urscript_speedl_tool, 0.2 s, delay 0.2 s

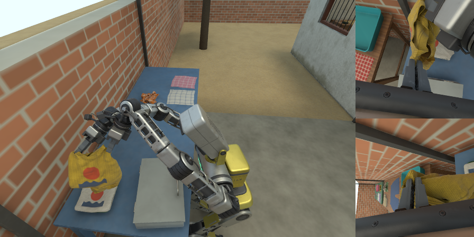R -428 602 496, -63 45 -63, -11 75 65, 5. L -286 574 489, -50 83 -25, 3 31 95, 2. Base. Camera 1013, -1 65 76, 100 1 0

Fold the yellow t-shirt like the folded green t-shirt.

speedl(in_tool([-0.048, -0.040, -0.074, -0.13, -0.09, 0.02]), a=5) # right
rq_move(255) # right
speedl(in_tool([-0.057, -0.003, -0.082, -0.03, -0.06, -0.03]), a=5) # left
rq_move(248) # left
set_base([0.000, 0.000, 0.00])
